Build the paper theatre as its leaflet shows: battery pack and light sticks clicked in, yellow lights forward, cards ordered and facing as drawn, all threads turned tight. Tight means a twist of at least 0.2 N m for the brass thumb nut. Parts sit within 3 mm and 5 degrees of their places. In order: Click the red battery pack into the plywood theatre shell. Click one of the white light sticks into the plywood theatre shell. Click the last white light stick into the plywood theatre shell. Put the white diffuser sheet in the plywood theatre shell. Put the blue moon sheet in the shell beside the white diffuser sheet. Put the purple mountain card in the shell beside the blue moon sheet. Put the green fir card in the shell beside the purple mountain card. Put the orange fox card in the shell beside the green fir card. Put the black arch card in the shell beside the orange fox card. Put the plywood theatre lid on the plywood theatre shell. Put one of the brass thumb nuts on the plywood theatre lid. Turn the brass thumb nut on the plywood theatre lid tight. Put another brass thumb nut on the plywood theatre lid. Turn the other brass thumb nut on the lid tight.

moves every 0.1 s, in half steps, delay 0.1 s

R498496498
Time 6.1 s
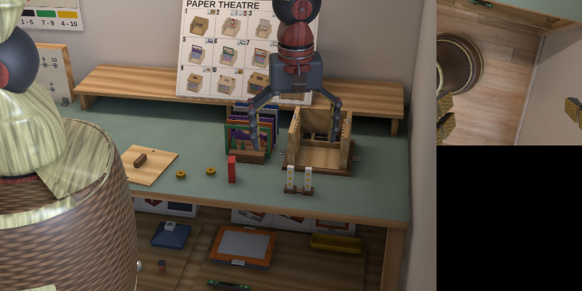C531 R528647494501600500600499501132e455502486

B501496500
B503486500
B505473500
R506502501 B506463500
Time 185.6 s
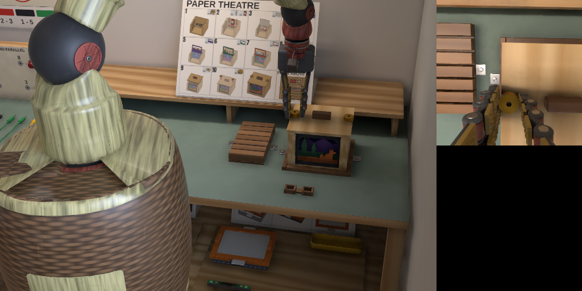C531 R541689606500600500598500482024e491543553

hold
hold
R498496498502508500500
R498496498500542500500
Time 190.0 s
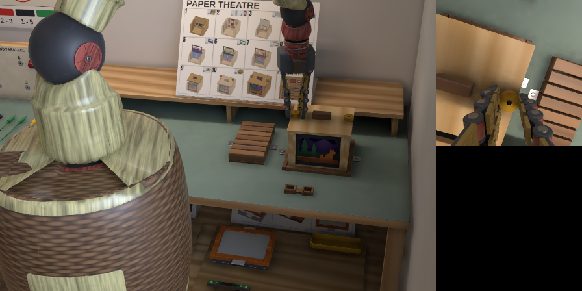C531 R541690606501600500401501490023e491543553

hold
R498494498500498500517
hold
hold
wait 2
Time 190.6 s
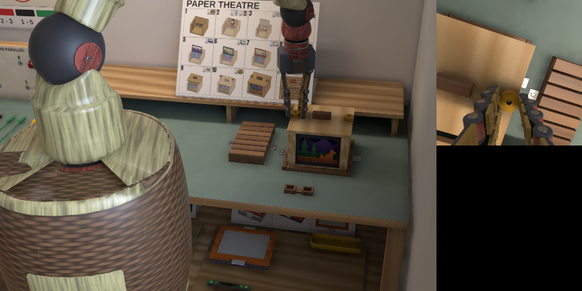C531 R541690606501600500401501489023e491543553

hold
hold
hold
hold
R498490498
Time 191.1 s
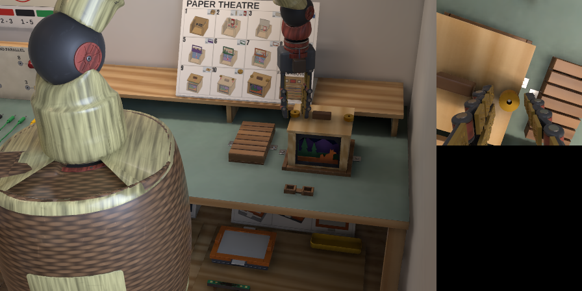C531 R541690606501600500401501489040e491543553

R498478496
R496456496
R493432493
R482416480
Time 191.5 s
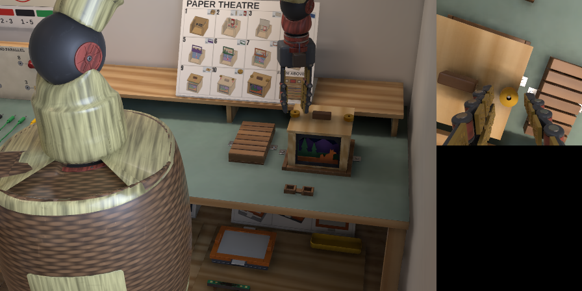C531 R541686606501600500401501489040e490540552

R464410460
R451418445
R446436439
R449458443
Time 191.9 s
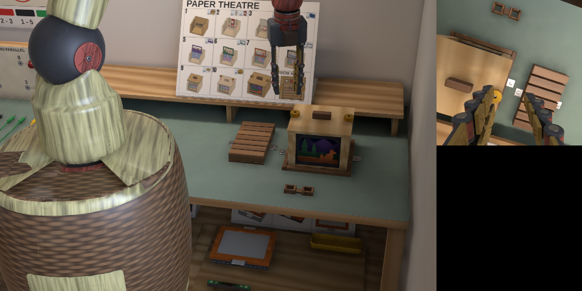C531 R533666597501600501401502489040e482524543

R458468454
R469478465
R480484478
R489492487
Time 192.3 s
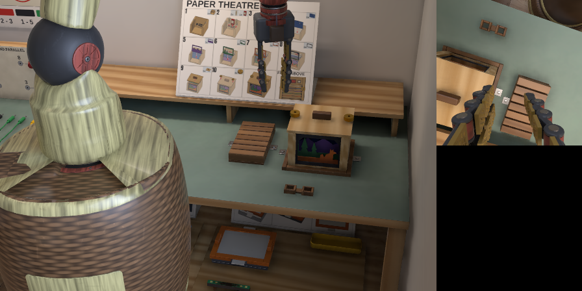C531 R525660588501600501401501489040e475514535

R494494495
hold
hold
hold
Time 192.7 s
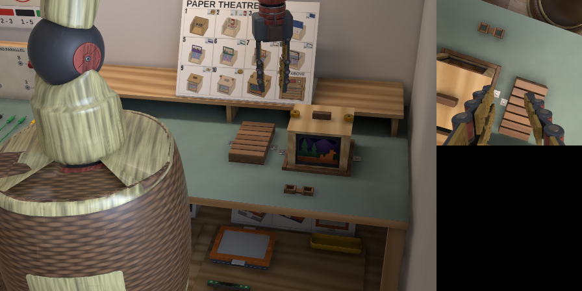C531 R524660587501600500401501489040e474514535

hold
hold
hold
hold
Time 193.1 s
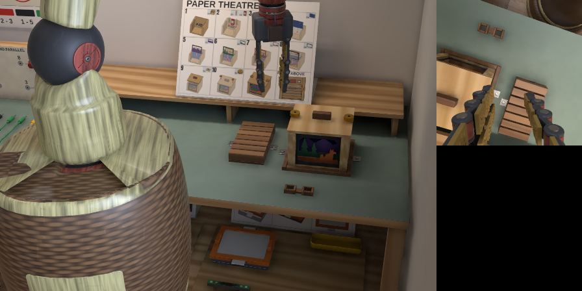C531 R524660587501600500401501489040e474514535

hold
hold
hold
hold
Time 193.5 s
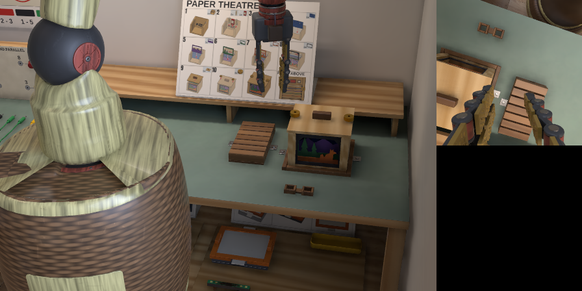C531 R524660587501600500401501489040e474514535

done
